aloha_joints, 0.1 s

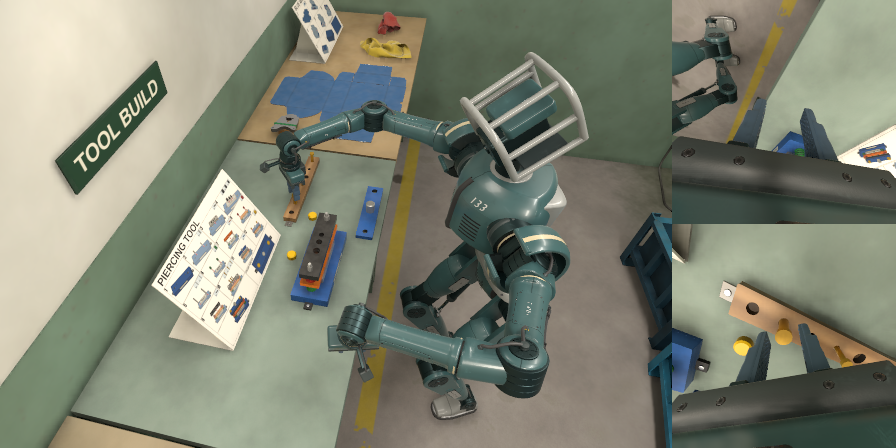R joints 88 43 -89 66 -91 89 2, 574 -330 67, 0 0 -100, 34 -94 0, 35. L joints 121 59 -123 95 -61 77 -67, 469 296 142, -2 -26 -97, 100 -8 0, 42. Torso joints 375. Base. Camera 553 790 1122, -7 -67 -74, -99 12 -2
[2.113, 1.024, -2.141, 1.652, -1.065, 1.347, -1.162, 0.38, 1.530, 0.755, -1.550, 1.148, -1.592, 1.552, 0.042, 0.31, 0.375, 0.000, 0.000, 0.000]

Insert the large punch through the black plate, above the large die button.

[2.113, 1.024, -2.141, 1.652, -1.065, 1.347, -1.162, 0.38, 1.530, 0.755, -1.550, 1.148, -1.592, 1.552, 0.051, 0.00, 0.375, 0.000, 0.000, 0.000]
